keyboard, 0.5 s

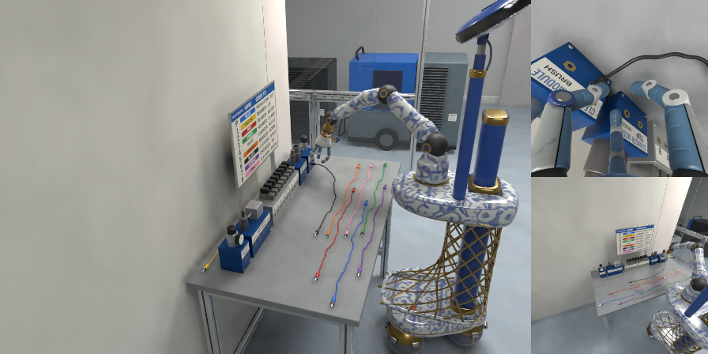R 230 1013 2192, -26 96 8, -7 7 -100, 39, tips 0 -24 146, 23 12 146, -31 11 147. Base. Camera 1928, -3 45 89, 100 7 0

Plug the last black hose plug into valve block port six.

> a7 r16 s114 k1 q13 l4 x6 index -1 0 0 middle 8 0 0
